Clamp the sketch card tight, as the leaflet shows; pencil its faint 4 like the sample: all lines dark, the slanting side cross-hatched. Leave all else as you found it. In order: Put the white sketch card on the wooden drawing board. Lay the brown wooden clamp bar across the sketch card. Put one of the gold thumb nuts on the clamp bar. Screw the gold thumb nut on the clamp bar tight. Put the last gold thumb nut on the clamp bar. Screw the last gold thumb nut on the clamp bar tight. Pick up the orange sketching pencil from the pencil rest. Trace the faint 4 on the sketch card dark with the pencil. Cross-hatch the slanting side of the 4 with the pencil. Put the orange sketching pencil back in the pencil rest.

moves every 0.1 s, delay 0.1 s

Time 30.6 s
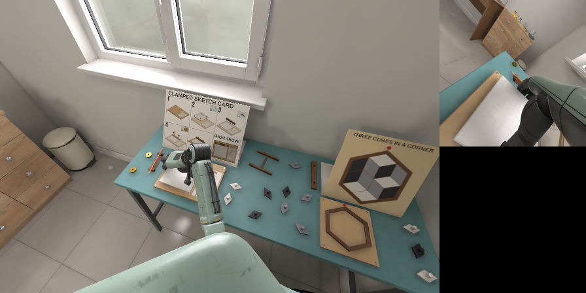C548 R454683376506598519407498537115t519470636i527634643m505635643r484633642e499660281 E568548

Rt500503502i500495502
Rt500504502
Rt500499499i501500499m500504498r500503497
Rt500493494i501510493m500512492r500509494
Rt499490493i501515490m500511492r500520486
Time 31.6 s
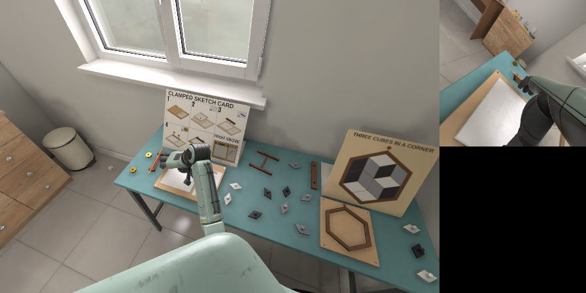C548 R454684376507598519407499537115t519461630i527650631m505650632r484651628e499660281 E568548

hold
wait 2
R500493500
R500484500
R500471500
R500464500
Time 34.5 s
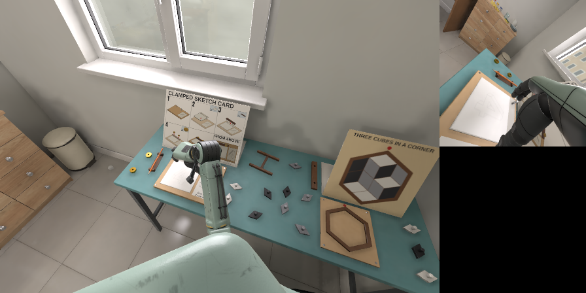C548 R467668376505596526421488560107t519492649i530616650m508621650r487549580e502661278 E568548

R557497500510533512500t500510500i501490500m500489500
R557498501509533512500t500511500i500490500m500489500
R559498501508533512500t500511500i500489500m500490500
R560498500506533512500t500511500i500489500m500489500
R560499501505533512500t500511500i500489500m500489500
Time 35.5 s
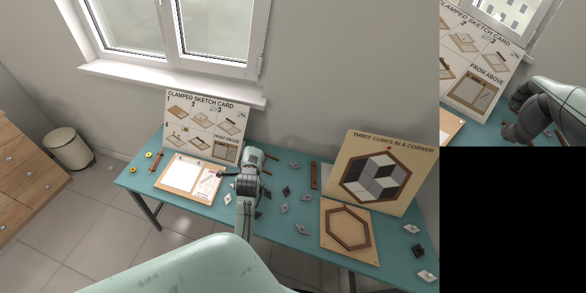C548 R532666377504591542542460582042t519524649i531585650m508586650r487549580e511669251 E568548

R560502503498534512500t500503500m500499500
R560502503497535511500t500503499i500497499m500497499
R559502503496535510500t500501500i500499500m501500500
R558503503494535509500t500501500i500501500
R557504503492534508500i500501500
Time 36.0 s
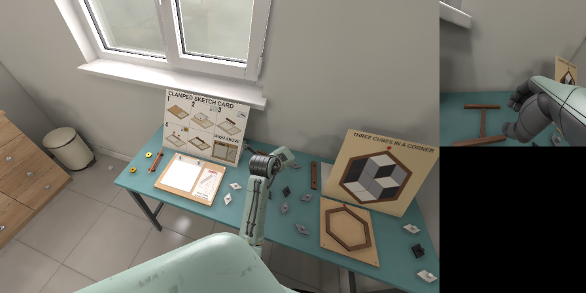C548 R564668378508594534590479539035t520528649i531583650m508583649r487549580e516665267 E568548

R555504504490532507500
R549504504489528506500m499500500
R541504503489524504500
R537504502489521503500
R532505503491518502500
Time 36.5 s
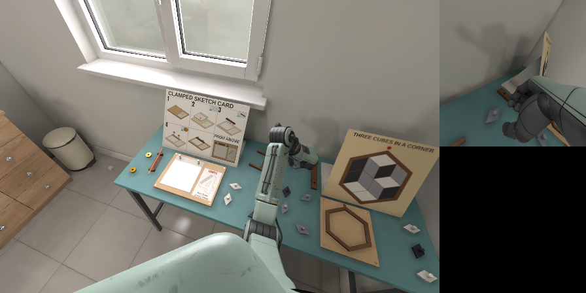C548 R591671378508599512599493489036t520529649i531583650m508584650r487549580e528651293 E568548

R529506503492516501500
R524508502492513500500
R516508500495508500500
R507509499499504500500
R502506500
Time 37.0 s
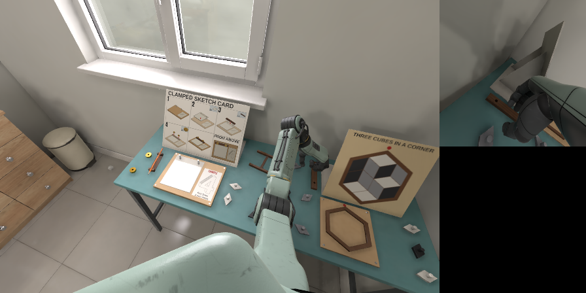C548 R603675378506600497594493467036t520529649i531583650m508584650r487549580e537637307 E568548

R500502500500500499500
hold
hold
hold
R510503506
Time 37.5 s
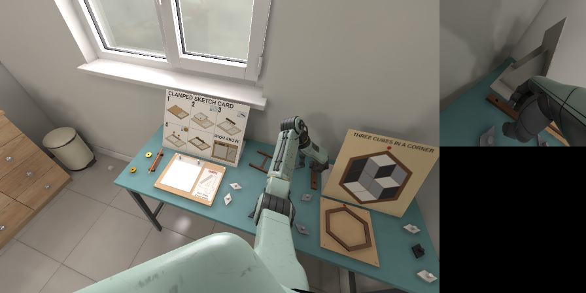C548 R604677378507600497594492466036t520529649i531583650m508584650r487549580e538637307 E568548

R521506512
R525508513
R523509512
R514513508501500499500
R505517503
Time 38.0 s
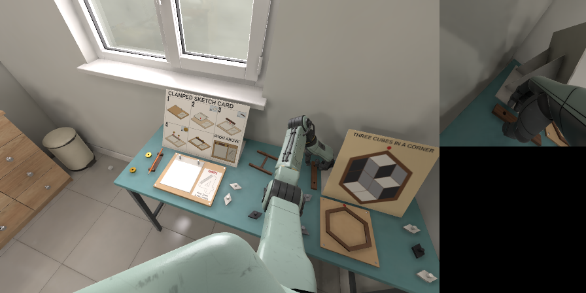C548 R614681384507600497594492466036t520529649i531583650m508584650r487549580e543627313 E568548

R501515501
R501508500
R500508499
Rt502499500
R500508499
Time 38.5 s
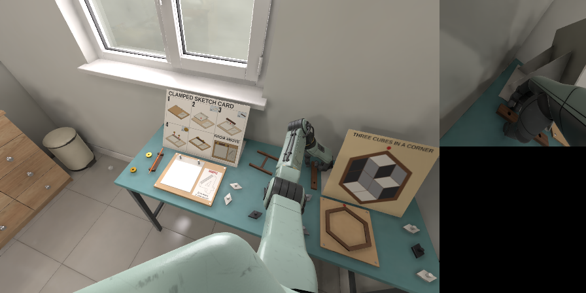C548 R615684385507600498594492466035t518530648i531583650m508584650r487549580e545626315 E568548

Rt503498501
hold
R501505499t504498501
R500503499t503499501i500499500m500498500
R500503499t502504500i500496500m500495500
hold
R500503499t501505500i500496500m500495500
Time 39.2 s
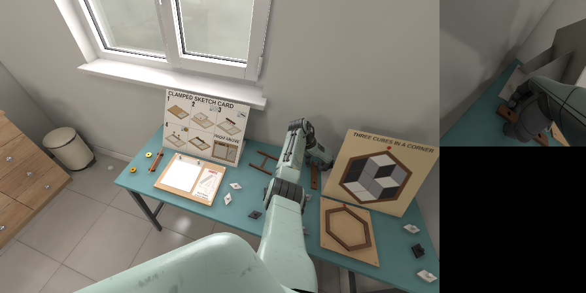C548 R615684385507600498594492467033t518529649i531582650m508582650r487549580e545626314 E568548

Rt501504500i500496500m500495500
Rt500504500i500496500m500495500
Rt500504500i500496500m500495500
Rt500505500i500496500m500495500
Rt501500500i500496500m501500500
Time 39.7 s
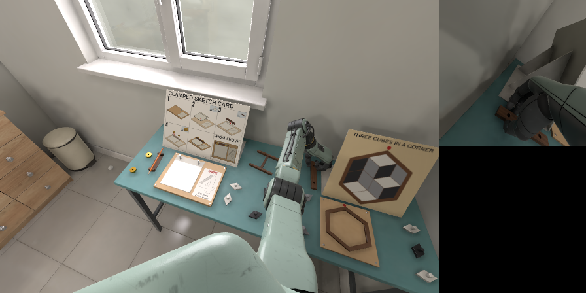C548 R615684385508600498594492466022t519533649i531575650m508575650r487549580e545626314 E568548

Ri500496500m500501499
Rt501506499i500499500m500497499
R500503499t501512497i499498499m500493498r500500497
Rt502518496i499495498m500491498
Rt502518496i499494498m499492497r500500496
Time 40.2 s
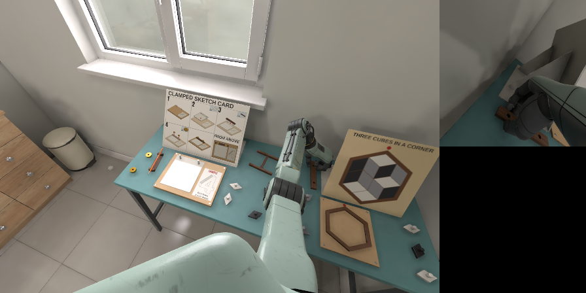C548 R615684385508600498594492466020t519534649i531573650m508573650r487549579e545626314 E568548

Rr500500497
Rr500500497
Rt501516495m500491496r500500497
R500500499r500501497
R500496499
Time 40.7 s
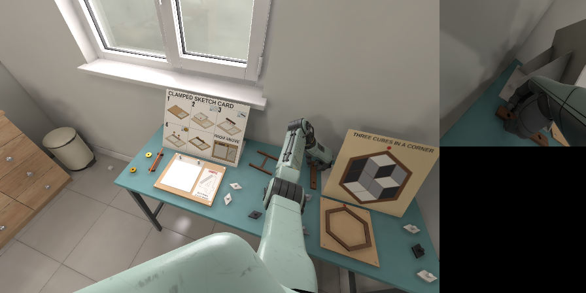C548 R615684385508600498594492467019t519535649i531573650m508573650r487549573e545626314 E568548

R500492499r500501497
R498488499t501516496i499493498r500501497
R487486494
R476485489m499490496r500501498
R479490489
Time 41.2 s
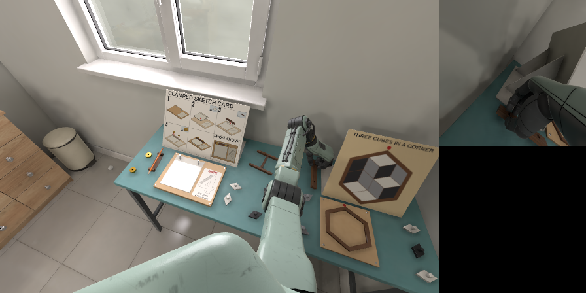C548 R612679384508600498594492466012t519541648i531570649m509573650r487551569e543629312 E568548

hold
R499500499
R501500500
hold
R499502502499500500500
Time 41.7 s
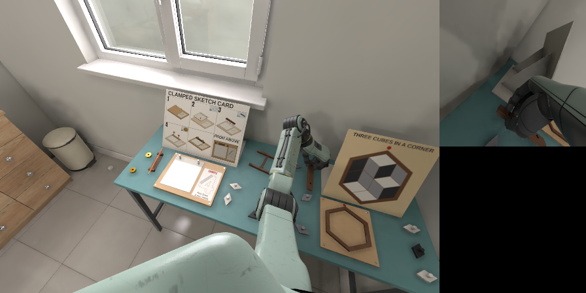C548 R607677381508600498594492466012t519541648i531570649m508573651r487551568e539634310 E568548

R499507505497499499500
R499510507496499498500
R498510507497499499500
R498508505498499499500
R500507501
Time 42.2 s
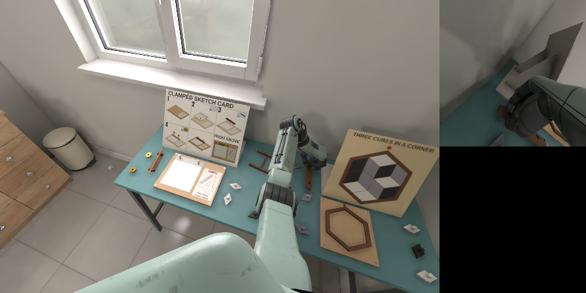C548 R607680383509599493594489468012t519541648i531570649m508572651r487551568e539630313 E568548

R500505500
R500503500
Rt502510497m499489494
Rt502509497m499490495
Rt501504499i500498499m500496498
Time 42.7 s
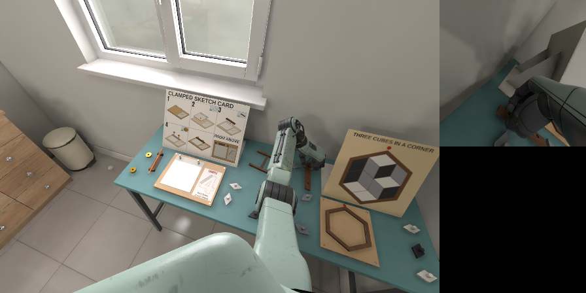C548 R607683384510599492594488469012t519541648i531570649m508572651r487551568e539629314 E568548

Rt500501500i500501500m500501500
Rt499500500
Rt500499500i500501500m500501500
Ri500501500m500501500
Rt500498500i500503500m500503500
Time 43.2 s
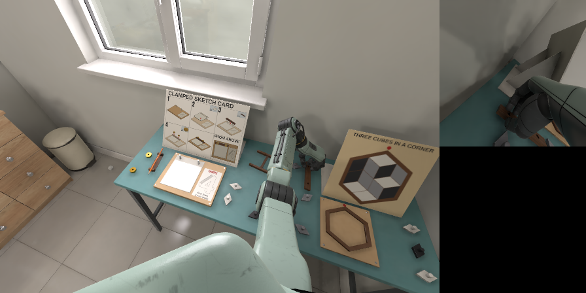C548 R607683384510599492594488468014t519539648i531571649m508574651r487551568e539629314 E568548

Rt500495500i500508500m500507500r500499502
Rt500491501i500512501m500510500r500498506
Ri500510501m500507500r500497508
Ri500504500m500503499r500498507
Rr500500506
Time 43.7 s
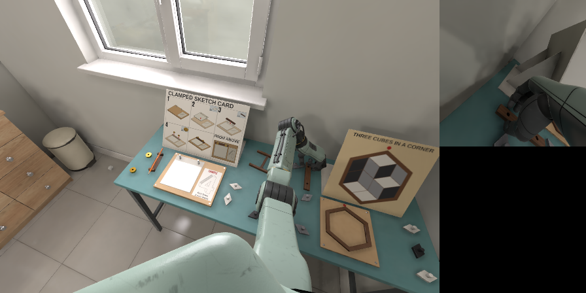C548 R607683384510599492594488468033t519531649i531583650m508583651r487549573e539629314 E568548

R500500500t501499500
hold
Rr500500501
hold
hold
R497497490502501502500t500498500i500502500m500502500
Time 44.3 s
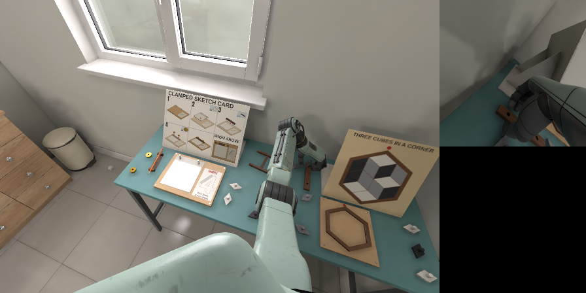C548 R607683384510599492594488468035t520529649i531583649m508583650r487549580e539629314 E568548

R494494479504502504500
R492494475505503505500
R492496477504503505500
R496506486502502503500
R499515495
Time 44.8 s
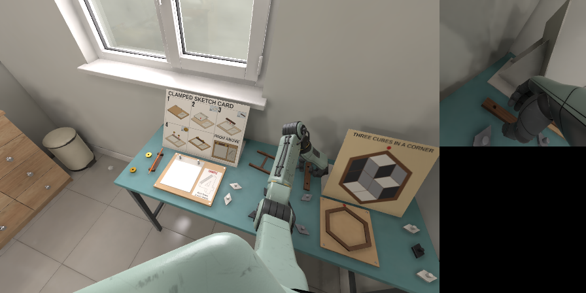C548 R603680374503600499593497464039t519527649i531585649m508585650r487549580e538640305 E568548

R499515500
R500508501
R500505499
hold
Rt501499500
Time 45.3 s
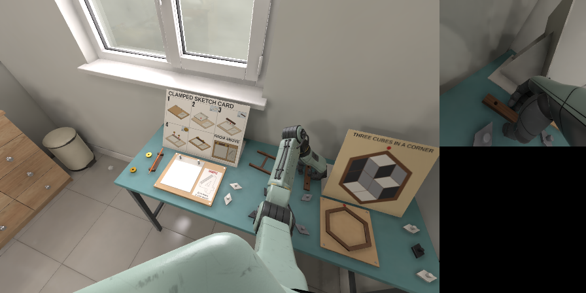C548 R603684374503600500593497464038t519528649i531585649m508585650r487549580e538641303 E568548

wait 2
R500503500
R500502500t501500500m500499500
Rt501504500i500497500m500496500
hold
Ri500497500m500496500
Rt500504500i500497500m500496500
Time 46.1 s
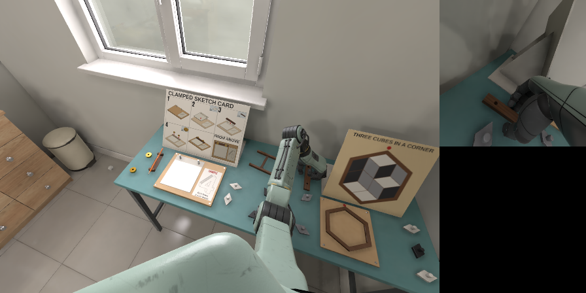C548 R603684374502600499593498464035t519529648i531583649m508582650r487549580e538641303 E568548

Ri500497500m500496500
Rt500504500i500497500m500495500
Rt500505500i500497500m500495500
Ri500497500m500495500
Rt501505500i500497500m500495500
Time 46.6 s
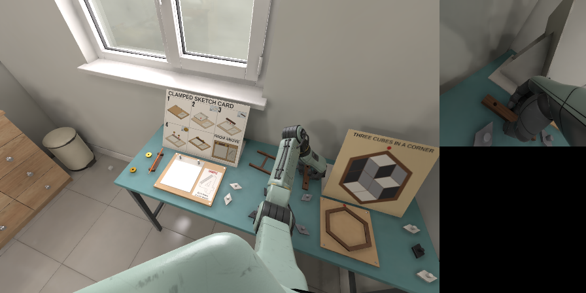C548 R603684374502600499593498464026t519531649i531578649m508576650r487549580e538641303 E568548

Rt501506500i500497501m500495500
Rt500501500i500497501m500501500
Ri500496500
Ri500494499
Rt501506499i500497499m500497499
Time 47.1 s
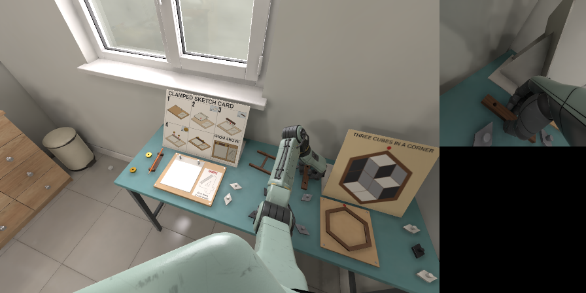C548 R603684374503600499593497464022t519532649i531574650m508574650r487549580e538641303 E568548

Rt501513497i499496498m500494498r500500498
Rt502519495i499494498m500492497r500500496
Rt502519495i499493498
Rr500500496
Rr500500497
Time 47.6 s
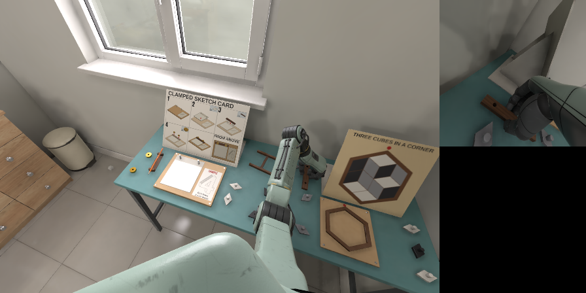C548 R603684374502600499593497464019t519534649i531573650m508572650r487549576e538641303 E568548

Rr500500497
R500499499m499492497r500501497
R500496499
R501491500t502517496r500501497
R499487501
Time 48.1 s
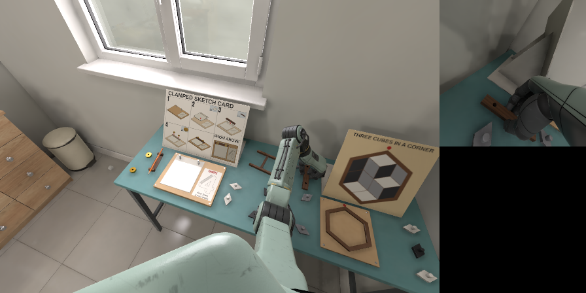C548 R603684373503600499593497464019t519535649i531573650m508572650r487550571e537641303 E568548

R495484502r500501497
R491484503
R493490502
hold
R500500500
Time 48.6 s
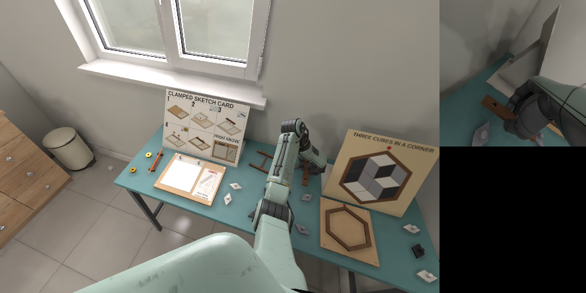C548 R600677374503600499593497464019t519535649i531573650m508573650r487551568e537640304 E568548

hold
R499498500501499500500
R490489500504496498500
R480479501508494496500
R472478501511492494500
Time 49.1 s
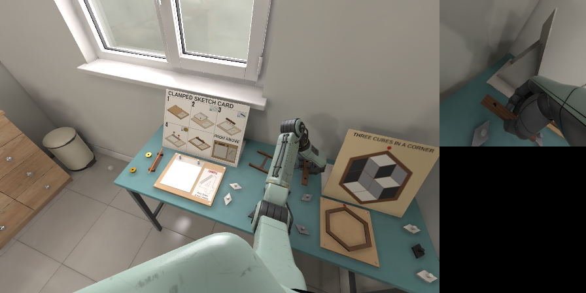C548 R598675375504600502594497466019t519535649i531573650m508573650r487551568e535642303 E568548

R466487501514489492500
R462493502516487491500
R456495502518486490500
R448495503519484489500
R443496504518482490500
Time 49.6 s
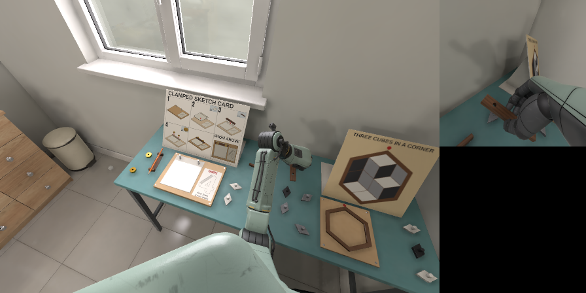C548 R579667377516594531598488485019t519535649i531573650m508573650r487551568e521657285 E568548

R441497504515481491500
R441498505513480492500
R441499507510480493500
R441499507507481494500
R441499508504481495500
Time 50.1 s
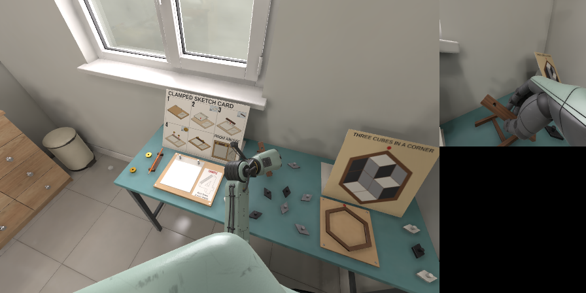C548 R547664381515579560595471515019t519535649i531573650m508573650r487551568e510667261 E568548

R441500508500481496500
R441500509497481496500
R441500509494481496500
R441500510491481495500
R441500511488481495500
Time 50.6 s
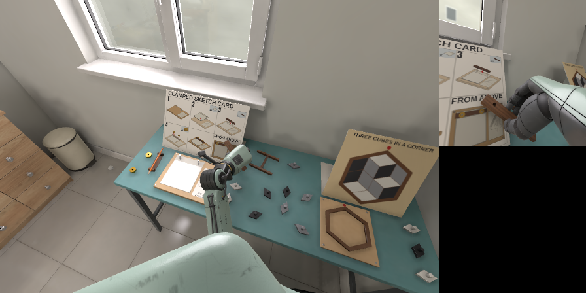C548 R514663386501579561581464546019t519535649i531573650m508573650r487551568e506668258 E568548

R440501511485480495500
R440502512480480494500
R440503513477481492500
R441505513475481492500
R446508512475482492500
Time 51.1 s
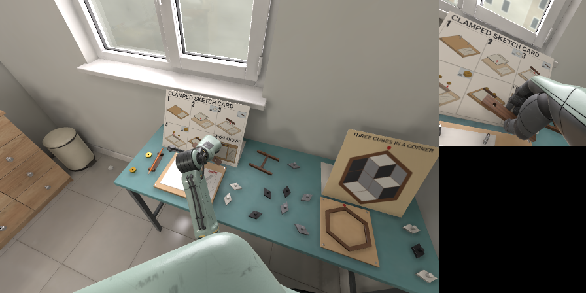C548 R481665391495595531554476581019t519535649i531573650m508573650r487551568e496662276 E568548

R455510510478485493500
R473511505487491496500
R490511502496496499500
R498507500499499501500
hold
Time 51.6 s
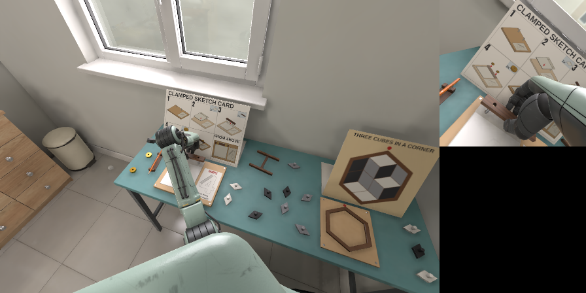C548 R462671394502600500533499594019t519535649i531573650m508573650r487551568e486651292 E568548

hold
hold
hold
hold
R499500500501500498500
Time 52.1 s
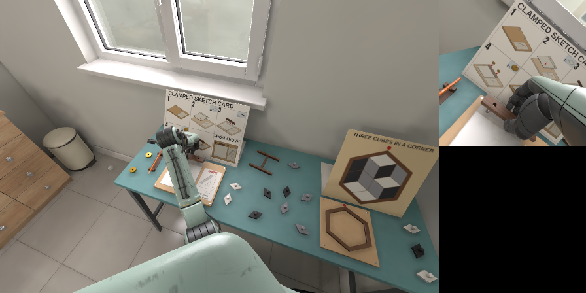C548 R462672394501600500533500594019t519535649i531573650m508573650r487551568e486651292 E568548

R498501500501501496500
R499504500
R500505500
R501506500
R500506500
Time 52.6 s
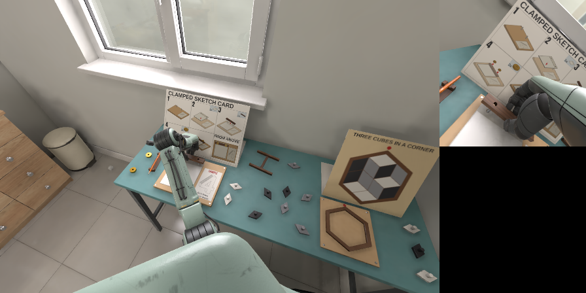C548 R462673394504600501534498594019t519535649i531573650m508573650r487551568e485651292 E568548

R500504500
Ri498491497m500496498r500501499
hold
hold
R497497498507498491500
